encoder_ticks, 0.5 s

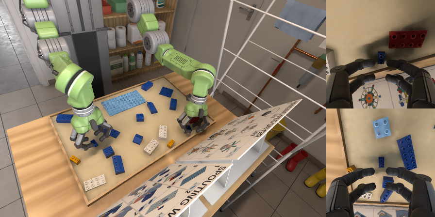R joints 3 -2 58 55 134 131 33, 560 -217 892, 11 2 -99, -12 99 0, 22, tips 18 -19 131, 18 19 130, -18 19 130, -18 -19 130. L joints -2 42 6 52 152 104 36, 706 150 864, 22 -10 -97, 40 92 0, 21, tips 18 19 131, 18 -19 131, -18 -19 131, -18 19 131. Torso joints 720. Base. Camera 933 -294 1448, -48 51 -71, 61 78 15
2082,2020,2708,2668,3570,3535,2424,22,18,-19,131,18,19,130,-18,19,130,-18,-19,130,2022,2527,2111,2637,3783,3233,2462,21,18,19,131,18,-19,131,-18,-19,131,-18,19,131,720,0,0,2048

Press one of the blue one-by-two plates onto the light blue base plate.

2081,2024,2706,2666,3571,3534,2425,22,18,-19,131,18,19,131,-18,19,131,-18,-19,131,2023,2534,2090,2618,3807,3183,2475,22,18,19,131,18,-19,131,-18,-19,131,-18,19,131,720,0,0,2048
